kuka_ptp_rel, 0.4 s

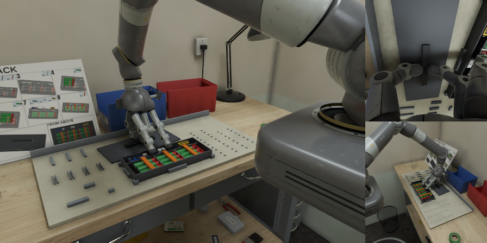R joints -38 61 -43 87 25 72 142, 626 105 28, -16 1 -99, -99 2 16, 9, tips 0 -19 158, 30 115 165, 0 13 160, -30 118 162. Torso joints 835. Base. Camera -79 515 436, 71 -59 -39, -64 -77 1

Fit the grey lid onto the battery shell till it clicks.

PTP_REL {A1 -1.20, A2 -2.40, A3 -1.00, A4 2.10, A5 -0.98, A6 0.66, A7 0.14}
GRIP(0.0)
SET_thumb({thumb_x 0.0, thumb_y 1.3, thumb_z 0.8})
SET_index({index_x 0.0, index_y -8.8, index_z 5.6})
SET_middle({middle_x 0.0, middle_y -1.8, middle_z 0.8})
SET_ring({ring_x 0.0, ring_y -9.8, ring_z 6.6})
